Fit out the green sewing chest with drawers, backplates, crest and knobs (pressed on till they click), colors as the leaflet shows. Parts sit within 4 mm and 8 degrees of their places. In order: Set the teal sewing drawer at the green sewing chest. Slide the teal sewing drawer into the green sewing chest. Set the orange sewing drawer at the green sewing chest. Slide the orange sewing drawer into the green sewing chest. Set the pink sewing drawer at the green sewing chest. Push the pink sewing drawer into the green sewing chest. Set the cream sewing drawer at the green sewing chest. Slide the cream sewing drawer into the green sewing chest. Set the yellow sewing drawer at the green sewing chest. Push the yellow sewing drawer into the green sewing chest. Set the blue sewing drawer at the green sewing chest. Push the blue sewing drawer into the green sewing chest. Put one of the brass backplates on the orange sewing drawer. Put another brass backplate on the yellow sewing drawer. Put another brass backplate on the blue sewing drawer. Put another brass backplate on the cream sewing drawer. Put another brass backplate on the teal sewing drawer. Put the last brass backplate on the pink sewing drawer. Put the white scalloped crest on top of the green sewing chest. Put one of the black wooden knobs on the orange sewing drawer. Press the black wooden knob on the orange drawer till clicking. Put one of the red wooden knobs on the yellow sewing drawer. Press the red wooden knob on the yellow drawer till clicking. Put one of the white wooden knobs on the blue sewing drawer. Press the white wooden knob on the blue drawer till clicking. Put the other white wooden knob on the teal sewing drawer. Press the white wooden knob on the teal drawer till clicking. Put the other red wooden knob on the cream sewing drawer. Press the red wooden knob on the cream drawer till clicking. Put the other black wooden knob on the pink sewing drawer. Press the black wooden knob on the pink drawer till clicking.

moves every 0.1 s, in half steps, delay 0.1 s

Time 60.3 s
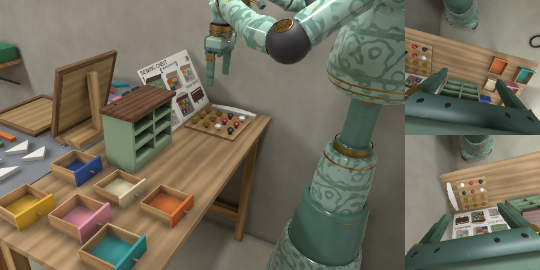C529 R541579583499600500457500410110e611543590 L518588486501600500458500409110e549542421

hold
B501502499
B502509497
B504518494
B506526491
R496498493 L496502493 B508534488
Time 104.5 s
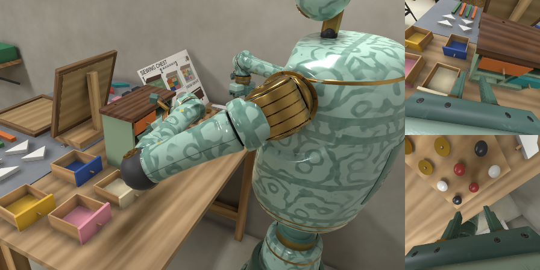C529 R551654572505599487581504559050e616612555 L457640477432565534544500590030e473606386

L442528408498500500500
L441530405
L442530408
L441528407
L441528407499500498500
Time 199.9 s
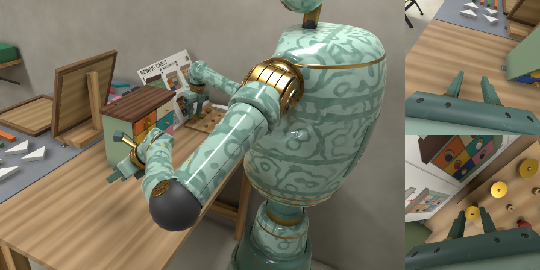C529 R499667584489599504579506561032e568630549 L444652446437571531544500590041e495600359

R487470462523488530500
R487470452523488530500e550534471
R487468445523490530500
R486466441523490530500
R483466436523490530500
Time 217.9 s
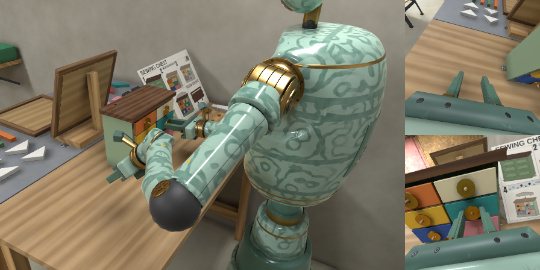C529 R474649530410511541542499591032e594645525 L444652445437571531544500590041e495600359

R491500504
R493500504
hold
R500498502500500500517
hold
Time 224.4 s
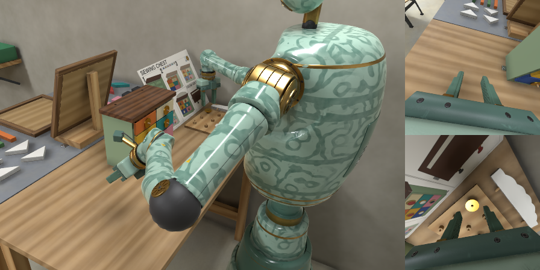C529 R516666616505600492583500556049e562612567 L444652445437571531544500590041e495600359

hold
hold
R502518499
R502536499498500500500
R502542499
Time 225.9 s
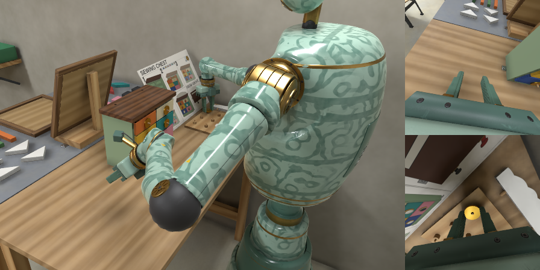C529 R516675616506599491583500556032e562611569 L444652445437571531544500590041e495600359

R502498500
R500488500
R500478500501500502500
R495472495506498508500
R493470486513494514500
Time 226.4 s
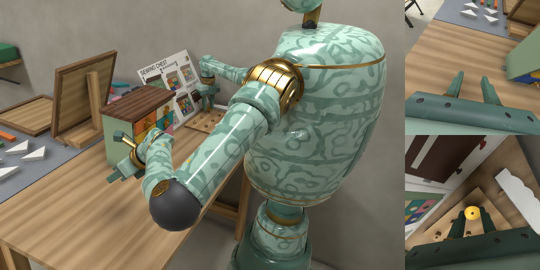C529 R516671616503600493583501556032e564614567 L444652446437571531544500590041e495600359

R488472472518490519500
R483476459521490524500
R481482444522490526500
R476486430522490526500e545564433
R474488421522490526500e545554433
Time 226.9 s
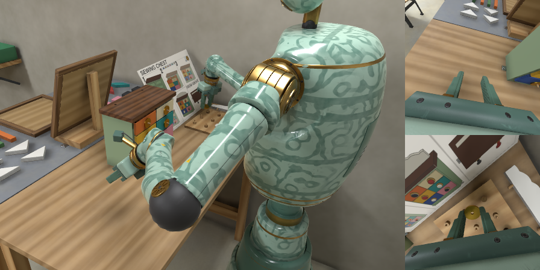C529 R511665604482598512577506564032e575631553 L444652446437571531544500590041e495600359

R472492415522490526500e551548436
R469496408522490526500e556542440
R468498404524490527500e558536442
R467500401524490529500e557528446
R465502399524488529500e556522450
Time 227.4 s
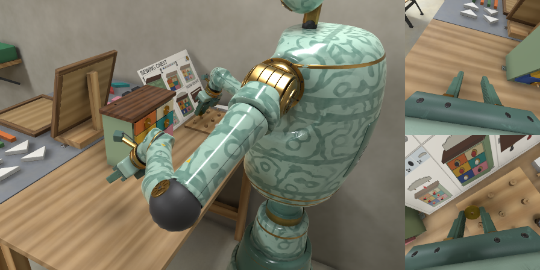C529 R503664581459586530569508571032e589642537 L444652445437571531544500590041e495600359

R465502401522488528500e550516455
R467502401522490526500
R466502405524490527500
R466502405524490529500
R465504409524490529500
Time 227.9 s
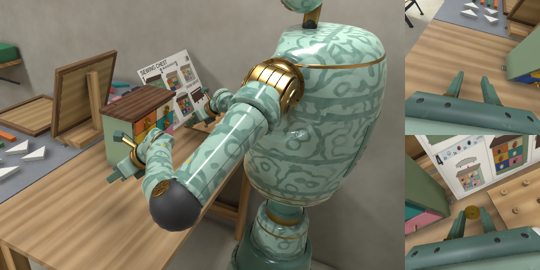C529 R494664555437565542560507579032e599645526 L444652445437571531544500590041e495600359

R465504415522490528500
R467502424522490528500
R468500430522490528500
R468500437524490529500
R468498447524490529500
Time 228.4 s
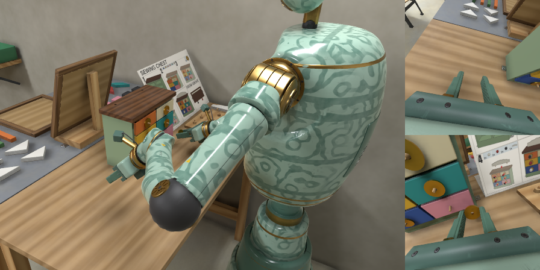C529 R485665535420537547552504585032e601645519 L444652445437571531544500590041e495600359

R468498461522490528500
R471496474520490528500
R479496485517492523500
R485496492513494515500
R492496498506496508500
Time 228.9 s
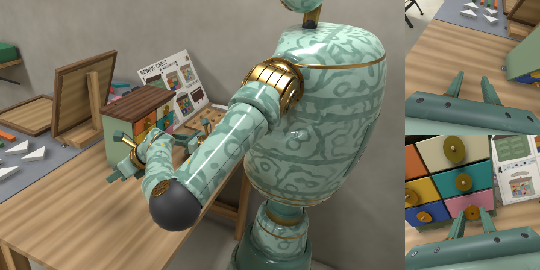C529 R478665528411512545545500589032e596645520 L444652445437571531544500590041e495600359

Re499500498
hold
hold
hold
hold
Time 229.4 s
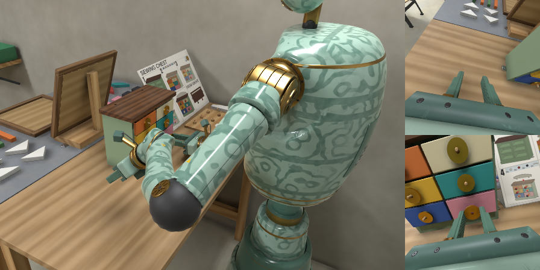C529 R478664528411510544544500590032e596645520 L444652445437571531544500590041e495600359

hold
hold
hold
R500500500
hold
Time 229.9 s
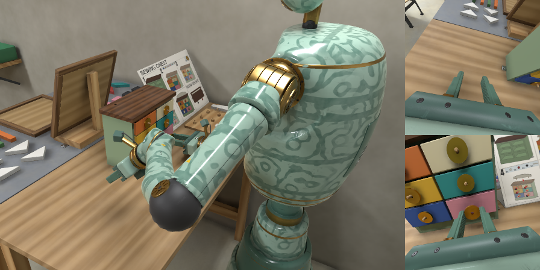C529 R478664528411510544544500590032e596645520 L444652445437571531544500590041e495600359

hold
R496500501500502500500
R493500504
R493498504
R495498505
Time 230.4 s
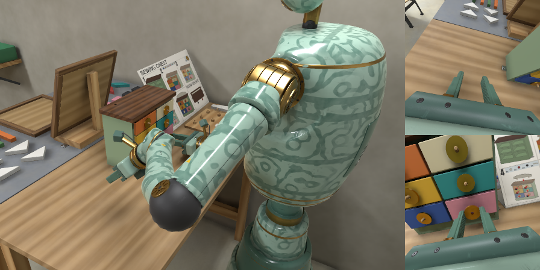C529 R476664528411510545545500589032e595645519 L444652445437571531544500590041e495600359

R495500503
R493500502
R493500502
R493500504
hold
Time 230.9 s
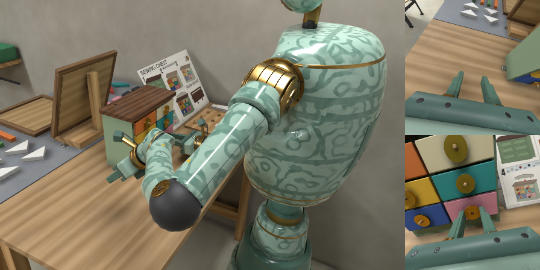C529 R475665529411510545545500589032e593645520 L444652445437571531544500590041e495600359

hold
hold
R496498501
R493498504
R491498504
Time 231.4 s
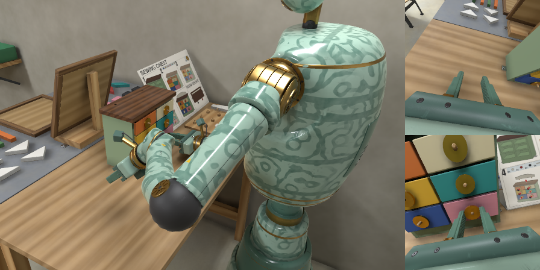C529 R473664530411510545545500589032e592645520 L444652445437571531544500590041e495600359

R493500502
hold
R500500502500500500518
hold
hold
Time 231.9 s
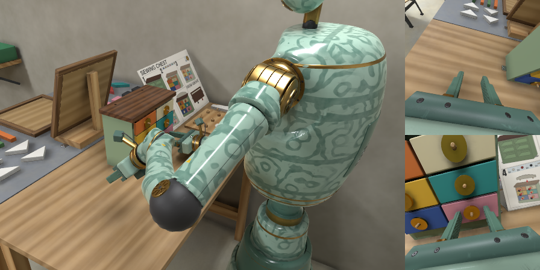C529 R473664530411510545545500589050e591644520 L444652445437571531544500590041e495600359

hold
hold
hold
hold
hold
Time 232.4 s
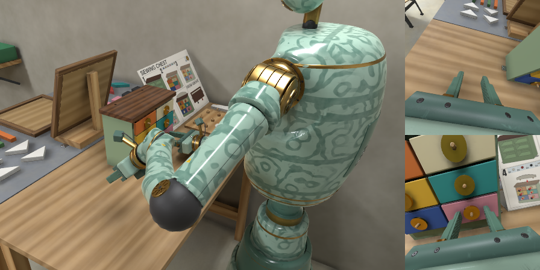C529 R473664530411510545545500589050e591644520 L444652445437571531544500590041e495600359

hold
hold
hold
hold
hold
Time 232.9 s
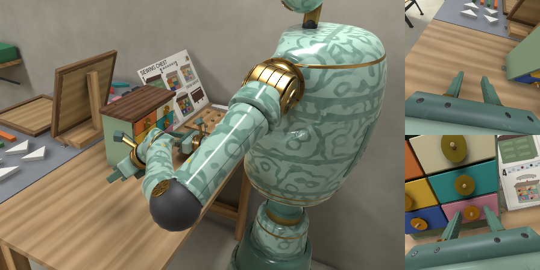C529 R473664530411510545545500589050e591644520 L444652445437571531544500590041e495600359

hold
hold
hold
hold
hold
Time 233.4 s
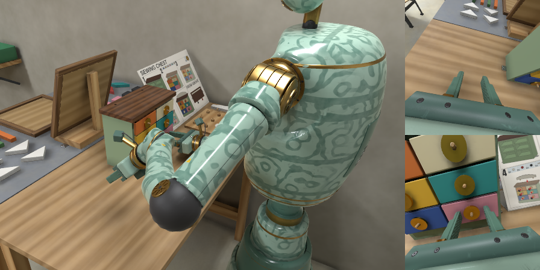C529 R473664530411510545545500589050e591644520 L444652445437571531544500590041e495600359

hold
hold
hold
hold
hold
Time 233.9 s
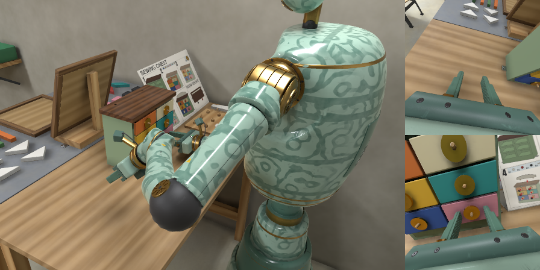C529 R473664530411510545545500589050e591644520 L444652445437571531544500590041e495600359

hold
hold
hold
hold
hold
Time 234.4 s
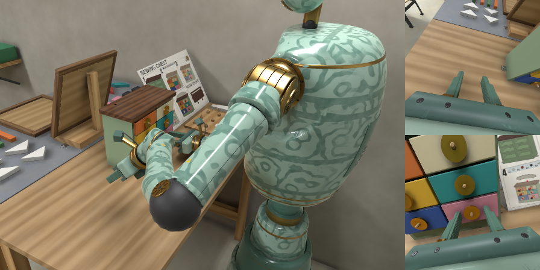C529 R473664530411510545545500589050e591644520 L444652445437571531544500590041e495600359

hold
hold
hold
hold
hold
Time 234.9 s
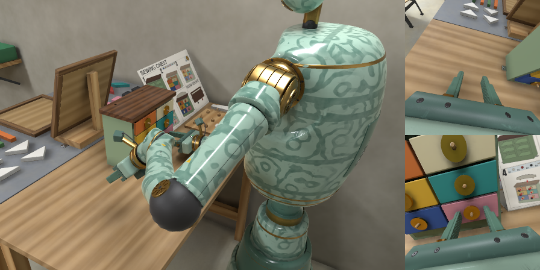C529 R473664530411510545545500589050e591644520 L444652445437571531544500590041e495600359

hold
hold
hold
hold
hold
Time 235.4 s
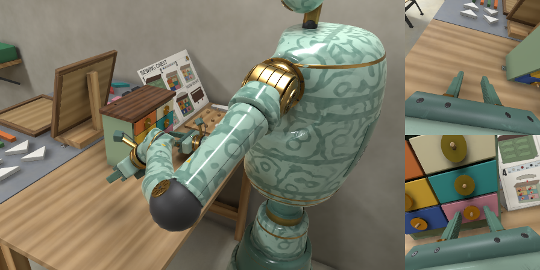C529 R473664530411510545545500589050e591644520 L444652445437571531544500590041e495600359

hold
hold
hold
hold
hold
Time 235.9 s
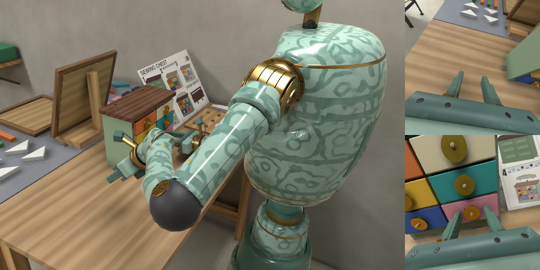C529 R473664530411510545545500589050e591644520 L444652445437571531544500590041e495600359

hold
R521500491499502498526
R544500488499502494500
R557500510496506484500
R555498543492510473500
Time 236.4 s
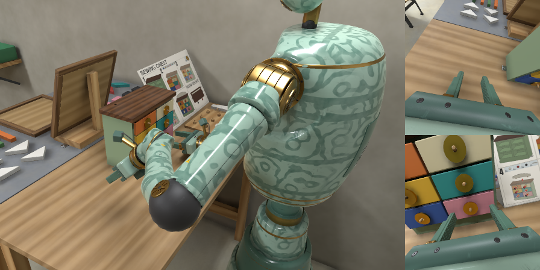C529 R480665530413516546547499588076e598645518 L444652445437571531544500590041e495600359

R546498573487512468500
R538500590483510467500
R535500599481510467500
R536500604479508468500
R538500604477506468500
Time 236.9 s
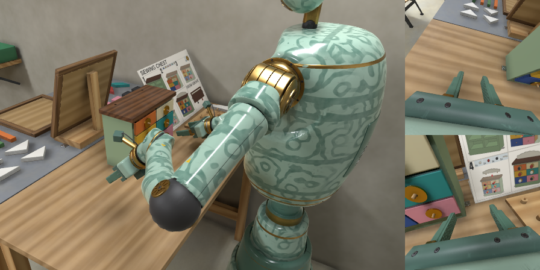C529 R491664553426547549554497584076e604645527 L444652445437571531544500590041e495600359

R539500602477506468500
R542502599477504468500
R545504600477504468500
R552504599477502468500
R555504596479500468500
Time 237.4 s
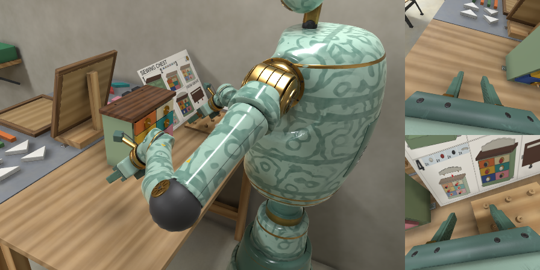C529 R503665580446575538556498583076e602640545 L444652445437571531544500590041e495600359

R559506595480498466500e489472563
R564508592480498466500e486472558
R569508587480498466500e490468557
R576508585480496466500e492464558
R581510580482494465500e495462554
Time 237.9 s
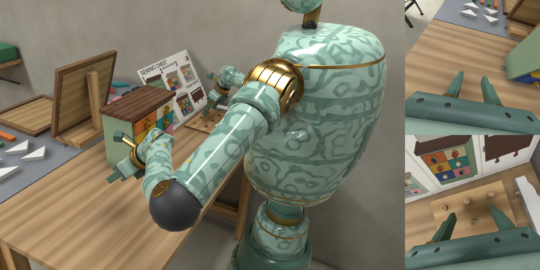C529 R520667604471593521552497585076e600632561 L444652445437571531544500590041e495600359

R584512576484494465500e496462550
R589512572486492466500e499462545
R589512563485492468500e501466537
R576510550490492475500
R557508535492494482500
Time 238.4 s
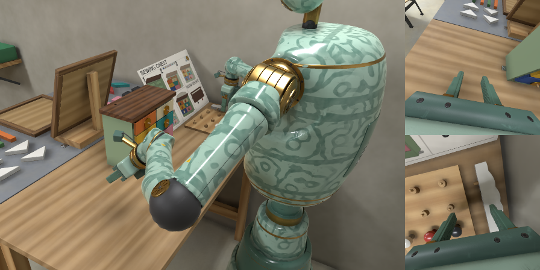C529 R543671622497600507545495589076e600623572 L444652446437571531544500590041e495600359

R531504518497498489500
hold
hold
hold
hold
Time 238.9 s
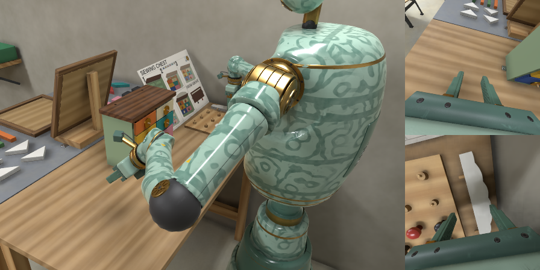C529 R546671624502600506543494590076e600621574 L444652445437571531544500590041e495600359

hold
hold
hold
hold
hold
